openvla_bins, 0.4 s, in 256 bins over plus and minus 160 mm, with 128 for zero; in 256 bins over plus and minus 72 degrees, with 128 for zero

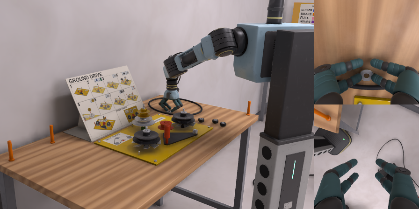R 703 -129 1925, -2 95 30, 28 -28 92, 39, tips 19 -28 131, 19 28 131, -19 28 131, -19 -28 131. L 77 42 1900, -3 95 30, 88 16 -44, 12, tips 19 14 109, 19 -14 109, -19 -17 111, -19 17 111. Base. Camera 608, 2 -95 -30

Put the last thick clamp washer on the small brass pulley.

128 128 129 128 128 128 90 128 128 128 128 128 128 128 128 128 128 128 128 117 114 100 128 127 127 28 128 128 128 128 128 128 128 130 127 128 126 126 128 128 128
